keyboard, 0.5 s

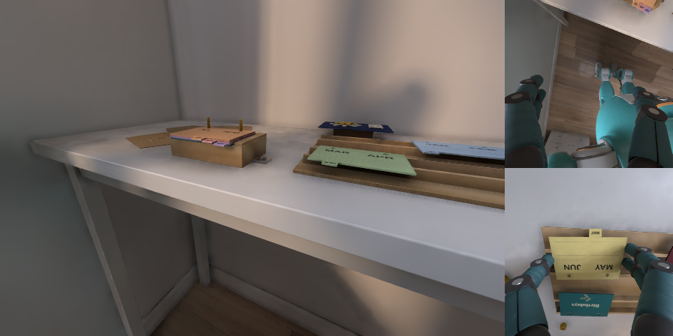R 487 64 43, -2 100 1, -93 -3 36, 102, tips 0 -61 146, 12 59 147, -12 58 146. L -210 -113 125, 0 100 0, 98 0 -22, 126, tips 0 75 145, 12 -74 147, -12 -74 147. Base. Camera 91, 0 35 94, 100 0 0

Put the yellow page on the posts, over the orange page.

R> a11 r43 w5 x15
